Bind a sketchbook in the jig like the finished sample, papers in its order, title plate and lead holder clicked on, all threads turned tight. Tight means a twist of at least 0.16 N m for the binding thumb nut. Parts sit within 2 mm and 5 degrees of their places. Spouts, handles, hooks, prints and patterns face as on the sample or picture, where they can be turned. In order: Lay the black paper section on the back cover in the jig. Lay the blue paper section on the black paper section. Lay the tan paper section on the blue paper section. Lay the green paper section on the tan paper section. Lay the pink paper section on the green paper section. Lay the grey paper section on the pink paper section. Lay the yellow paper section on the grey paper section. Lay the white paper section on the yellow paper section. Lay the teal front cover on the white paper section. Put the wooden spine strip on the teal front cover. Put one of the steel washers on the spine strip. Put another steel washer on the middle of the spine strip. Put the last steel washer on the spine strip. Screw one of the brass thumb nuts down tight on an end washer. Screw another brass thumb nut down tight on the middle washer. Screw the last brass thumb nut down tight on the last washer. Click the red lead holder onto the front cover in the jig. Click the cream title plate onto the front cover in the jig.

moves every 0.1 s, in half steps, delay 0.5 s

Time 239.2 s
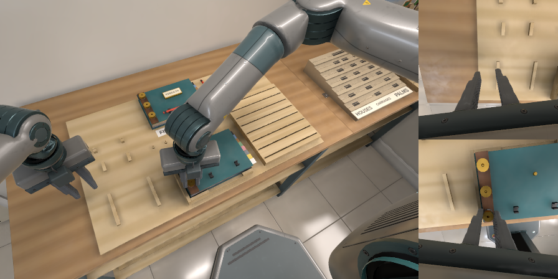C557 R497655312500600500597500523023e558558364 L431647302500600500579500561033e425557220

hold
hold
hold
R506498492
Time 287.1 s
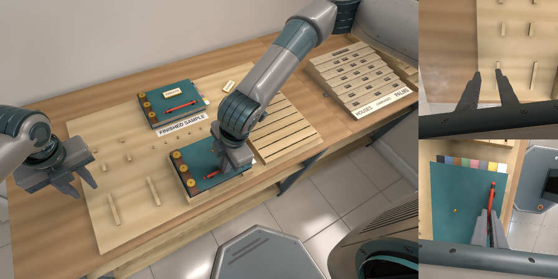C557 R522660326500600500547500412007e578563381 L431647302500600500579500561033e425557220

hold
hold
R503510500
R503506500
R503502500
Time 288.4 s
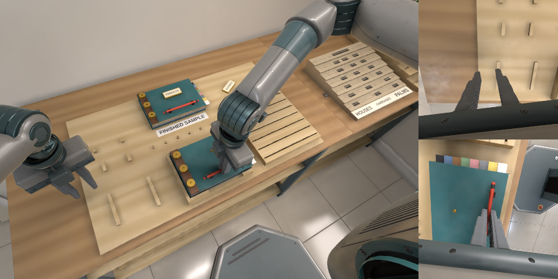C557 R522660326500600500548500412007e578563381 L431647302500600500579500561033e425557220

R503478505502502501500
R503462518502506501500e509472507
R507462546502514501500e529468521
R509474576499522502500e548474530
R511488606499530502500
R513494625499536502500
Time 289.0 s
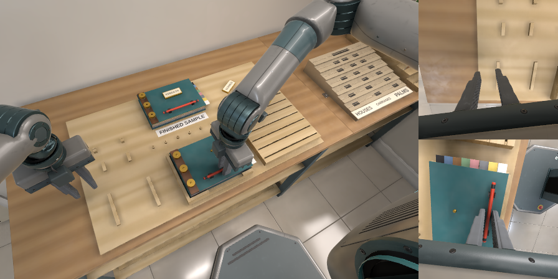C557 R522660326500600500548500412016e578563382 L431647302500600500579500561033e425557220

R514496636500540500500
R514498639500540500540
R514498639500542500540
R514498639500542500540
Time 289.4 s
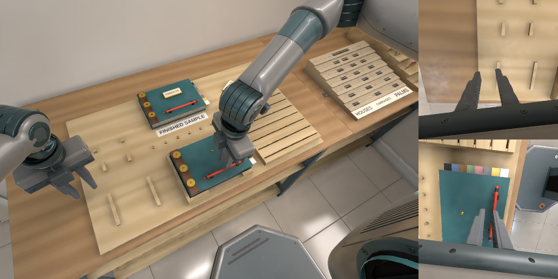C557 R522655333500600501541501409016e584558385 L431647302500600500579500561033e425557220

R515498642502542501538
R515498642502540501500
R516498643502540501500
R515498642502540501500e533502511
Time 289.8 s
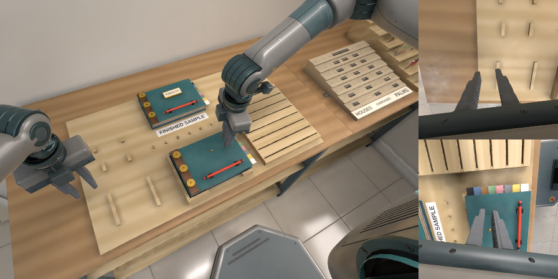C557 R524654353500600500522500402030e596558391 L431647302500600500579500561033e425557220

R515502642500542500500
R515508642502542501500
R515522642502542501500
R515538642502540501500
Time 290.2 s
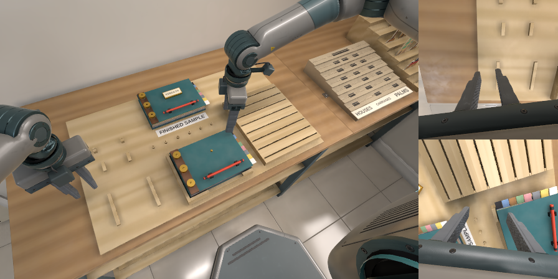C557 R526654375500600500500500400083e605558394 L431647302500600500579500561033e425557220

R516554638503540500500
R513560631503538500500
R512554604503532500500
R509540576502522501500
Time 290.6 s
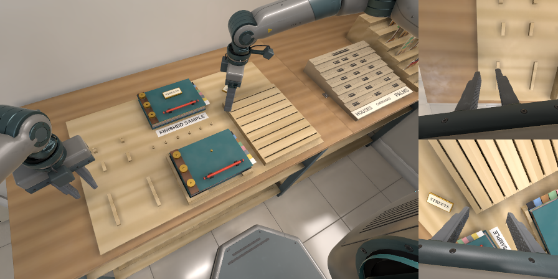C557 R528655396500600500478499402083e609560395 L431647302500600500579500561033e425557220

R508524545502514501500
R504512521
hold
hold
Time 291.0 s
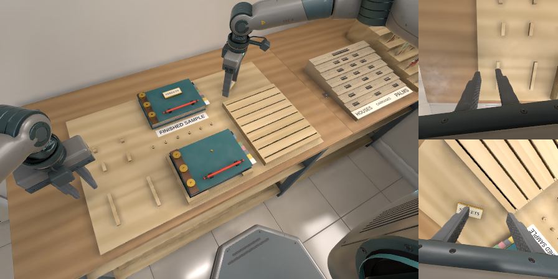C557 R530663417500600500458500409083e607567394 L431647302500600500579500561033e425557220

hold
R503498500
hold
R503506500
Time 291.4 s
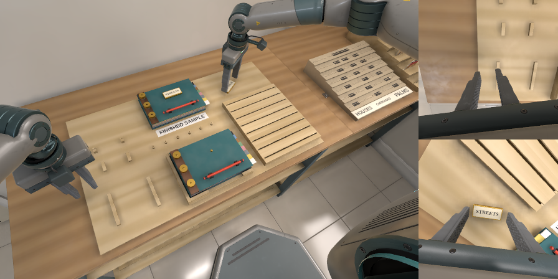C557 R531667425500600500451500413083e605570393 L431647302500600500579500561033e425557220

R504514498
R504522498
R504524498
hold
R502510497
hold
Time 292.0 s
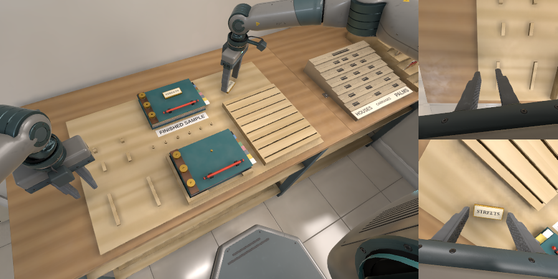C557 R531668425500600500451500413083e605571393 L431647302500600500579500561033e425557220

hold
R503498500500500500460
R503498500500500500460
R503498500500500500460
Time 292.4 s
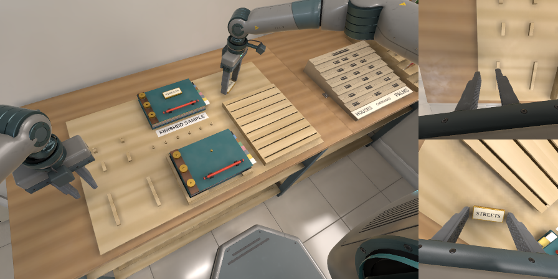C557 R531671425500600500451500413083e604573392 L431647302500600500579500561033e425557220

R503498500500500500490
R503498500500500500490
R503498500500500500490
hold
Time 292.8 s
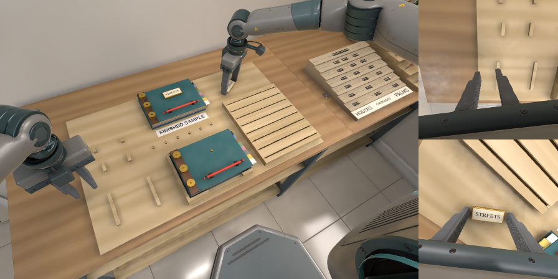C557 R531672425500600500451500413069e604573392 L431647302500600500579500561033e425557220

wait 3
R501480493500494500500
R500460487500488500500
R496430473500476500500
R494410462500466500500
R490412451500456500500
R490432446500452500500
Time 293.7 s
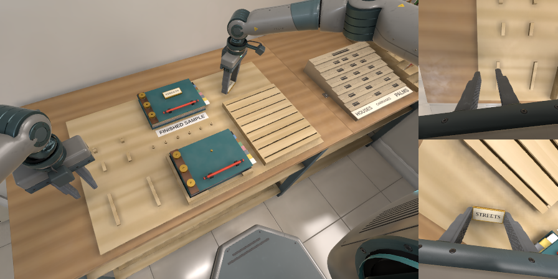C557 R531672425500600500451500413069e604573392 L431647302500600500579500561033e425557220

R489458443500448500500e496470502
R491480444500448500500
R489490443498448499500
R489498443498448499500
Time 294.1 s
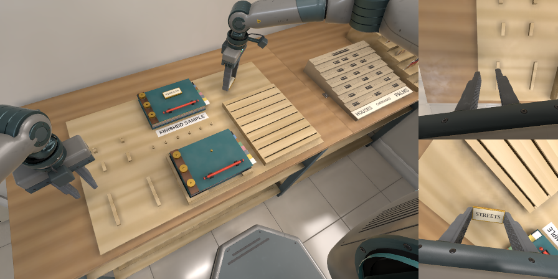C557 R529660421500600501465501406069e607565394 L431647302500600500579500561033e425557220

R486498443498448499500
R488498444500448500500
R488498444499448502500
R488496444499448502500
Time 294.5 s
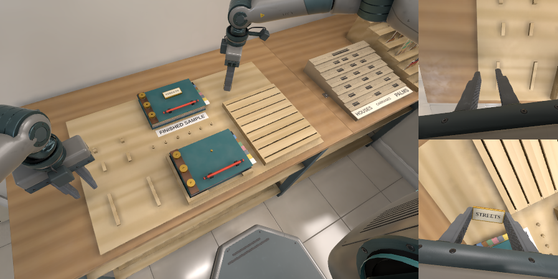C557 R527655412500600501492501400069e607561395 L431647302500600500579500561033e425556220

R488498444499448502500
R488498442500448500500
R488498442500448500500
R488498442500448500500
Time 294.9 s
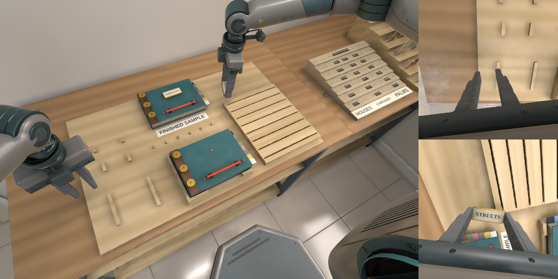C557 R525655404500600501519500402069e606561394 L431647302500600500579500561033e425556220

R488498444500446500500
R490498446500448500500
R488498444500448500500
R488498444500448500500
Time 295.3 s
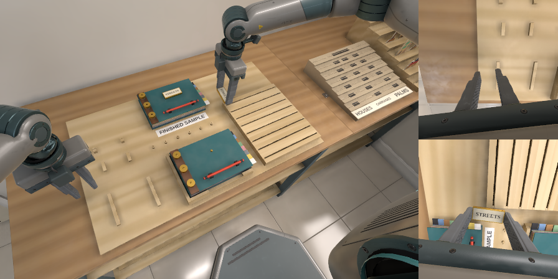C557 R523656395500600500545500411069e604561394 L431647302500600500579500561033e425556220

R486498443500448500500
R488498444500448500500e470496489
R489498443500448500500
R489496443500446500500
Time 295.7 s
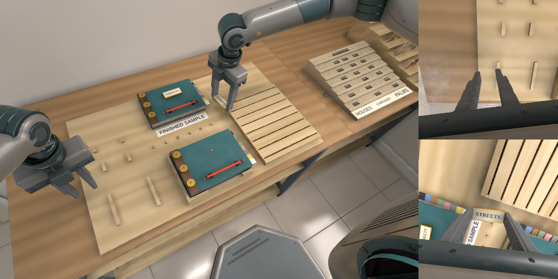C557 R520656387500600500568500427069e601561393 L431647302500600500579500561033e425556220

R488498444500446500500
R488498444500448500500
R488498444500448500500
R489498443500448500500
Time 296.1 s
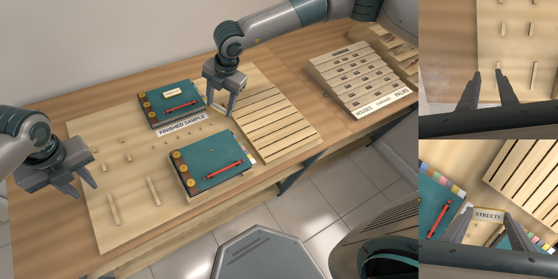C557 R518656379500600501586500448069e598560391 L431647302500600500579500561033e425557220

R488498444500448500500
R488498444500448500500
R488498444498448499500
R488498444500448500500
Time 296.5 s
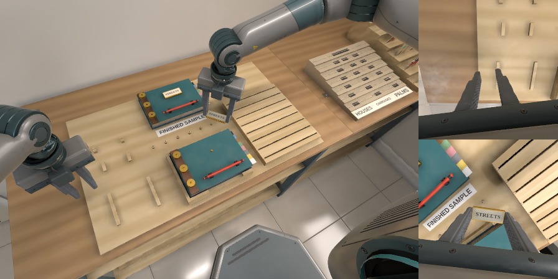C557 R515655370500600501597500474069e594560390 L431647302500600500579500561033e425557220

R488498444500448500500
R488498444500448500500
R488498444500448500500
R488498447500452500500
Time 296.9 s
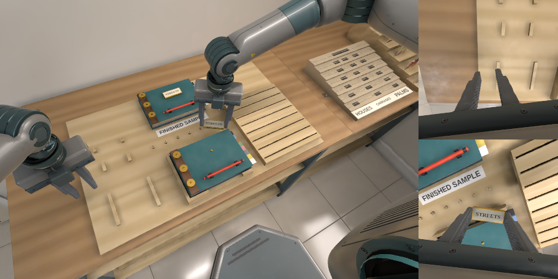C557 R513655362500600501600500502069e589560388 L431647302500600500579500561033e425557220

R492498458500460500500
R495498468500470500500
hold
hold
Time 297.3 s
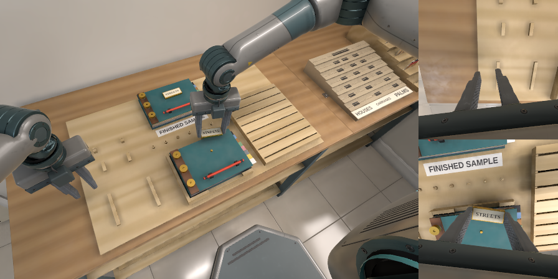C557 R511656354500600500596500529069e585560385 L431647302500600500579500561033e425557220

hold
hold
hold
R505498494
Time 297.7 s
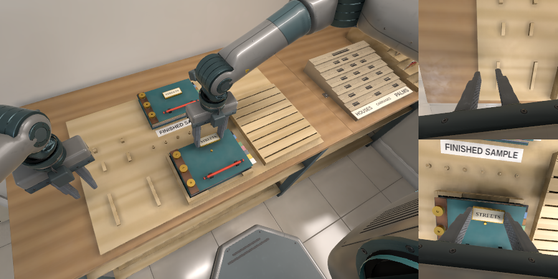C557 R509656348500600501589500546069e581560384 L431647302500600500579500561033e425557220

R508498486
R514500476
R519500467
R519500467499500502500
R517500472
R512502482
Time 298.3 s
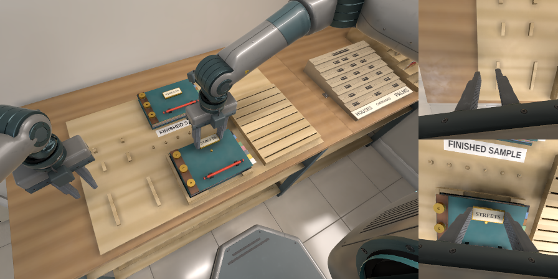C557 R509656347500600500588500547069e581560383 L431647302500600500579500561033e425557220

R507504491
R504508495
R501512498
R501516498e495508496
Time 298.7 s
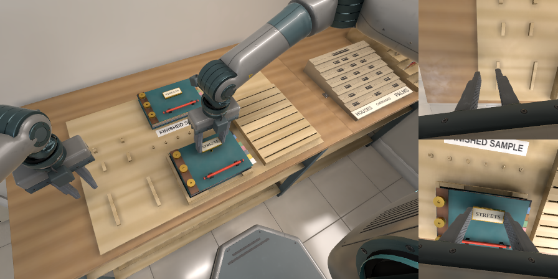C557 R511656343500600500588500547069e581560383 L431647302500600500579500561033e425557220

R503516500e495508496
R504518498
R504518498
R504516498
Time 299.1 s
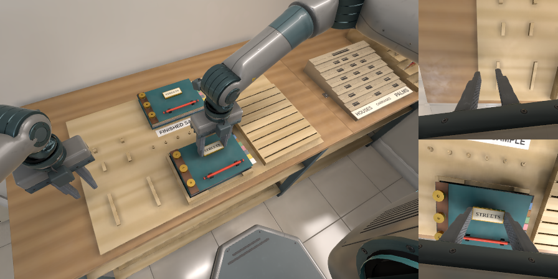C557 R512657341500600500588500547069e581561383 L431647302500600500579500561033e425557220

hold
R504518498
hold
hold
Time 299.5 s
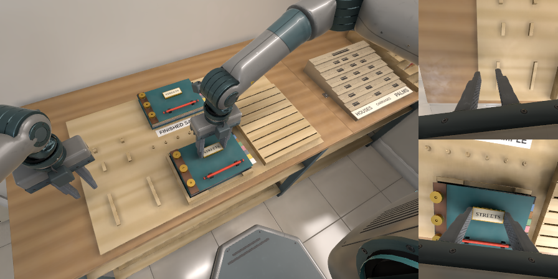C557 R512659342500600500588500547069e580562383 L431647302500600500579500561033e425557220

R504520498
R504522498
R504528498
R504532498
R504536498
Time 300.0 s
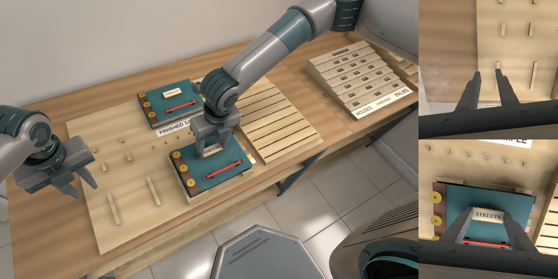C557 R512659342500600500588500547069e580562383 L431647302500600500579500561033e425557220

R504536498
hold
hold
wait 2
R504526498
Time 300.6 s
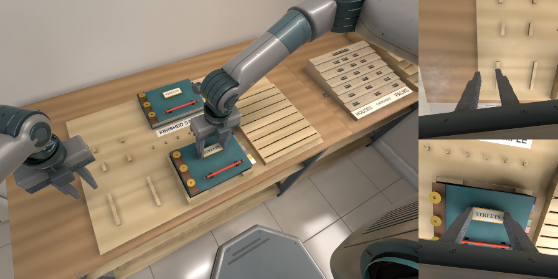C557 R512660342499600501588500547069e580562383 L431647302500600500579500561033e425557220

R504522498
R504514498
R504506498
R504498498
R502494497
R502492497
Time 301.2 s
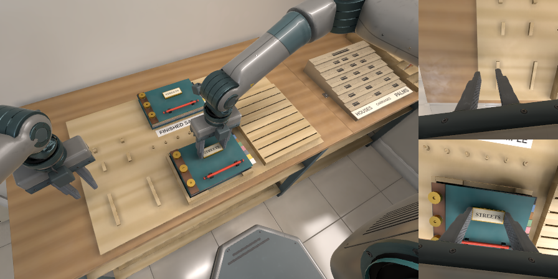C557 R512660342499600501588500547069e580563383 L431647302500600500579500561033e425557221

hold
hold
R502494497497500500510
R502494497497500500509
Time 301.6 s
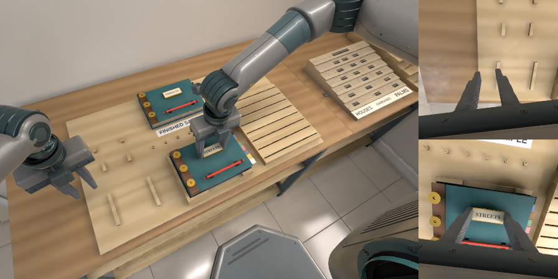C557 R512660342500600501588500547069e580562383 L430647302500600500579500561033e425557220

hold
R504498501499500502500
hold
R503500500
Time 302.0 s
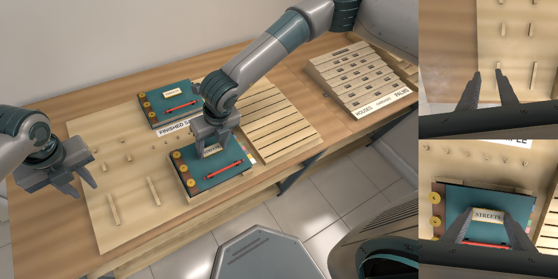C557 R512660342500600501588499547077e580562382 L430647302500600500579500561033e425557220

hold
hold
hold
hold
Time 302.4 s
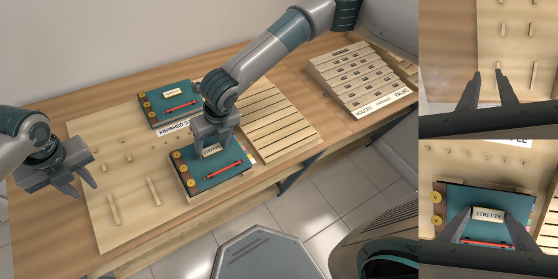C557 R512659342500600500588500547078e581562383 L431647302500600500579500561033e425557220

hold
R501500498
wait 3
R504486498 L503498500500500500540
R504472498 L503498500500500500540
R503454500 L503498500500500500540
R501440498 L503498500500500500531
R498428496
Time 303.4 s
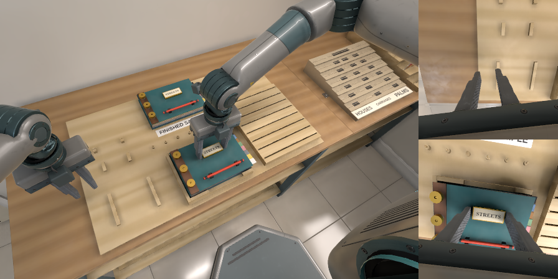C557 R512660341500600500588500547078e580562383 L431647302500600500579500561033e425557220

R495418491500500500540
R492410488500500500540
R488404486500500500540
R492416488500500500514
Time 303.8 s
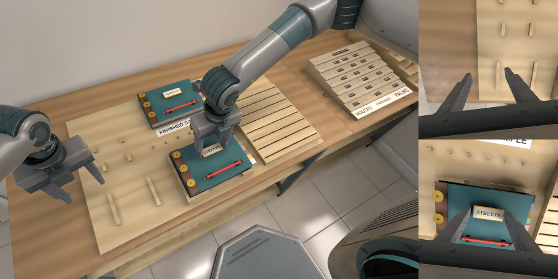C557 R512656341500600500588500547078e581559383 L431647302500600500579500561091e425557220

R495436491
R498462493
R500480497
hold
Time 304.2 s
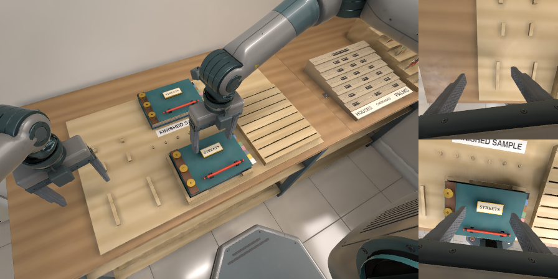C557 R511643340499600500588501547123e581551383 L431647302501600500579500561100e425557220

hold
hold
hold
hold
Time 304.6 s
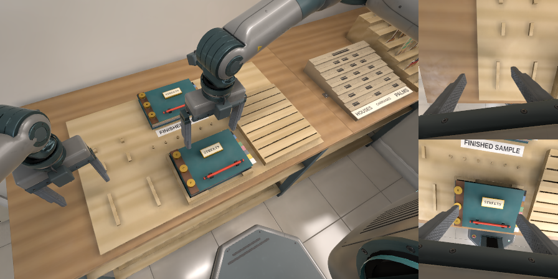C557 R510634339499600500588500547128e580546383 L431647302501600500579500561100e425557220

hold
hold
hold
hold
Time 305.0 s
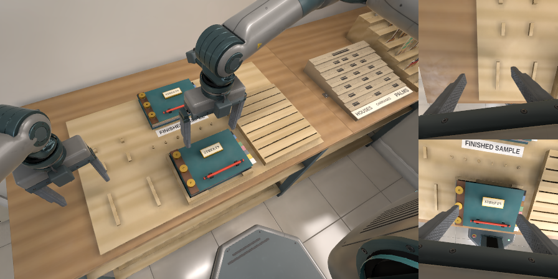C557 R509633339500600500588500547128e580546383 L431647302501600500579500561100e425557220

hold
hold
hold
hold
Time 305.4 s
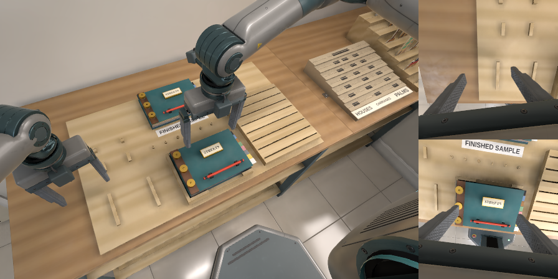C557 R509633339500600500588500547128e580546383 L431647302501600500579500561100e425557220

hold
hold
hold
hold
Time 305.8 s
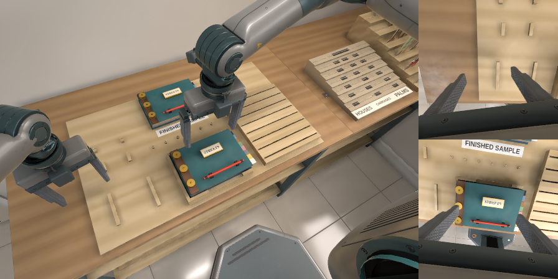C557 R509633339500600500588500547128e580546383 L431647302501600500579500561100e425557220

done
